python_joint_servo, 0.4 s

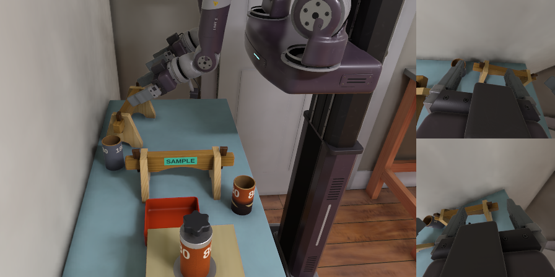R joints 1 12 79 100 7 -69 7, 422 -222 209, 84 -13 -52, -20 -98 -8, 94. L joints -33 11 84 77 20 -51 2, 462 0 209, 82 -21 -52, -20 -98 8, 94. Torso joints 898. Base. Camera 381 890 644, -11 -82 -56, -99 11 4
right.servo_j([0.019, 0.203, 1.387, 1.744, 0.123, -1.212, 0.117])
right.gripper.move(0.094)
left.servo_j([-0.576, 0.192, 1.464, 1.342, 0.357, -0.885, 0.040])
left.gripper.move(0.094)
torso.move(0.898)
base.move(0.000, 0.000, 0.000)

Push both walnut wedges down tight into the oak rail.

finish()
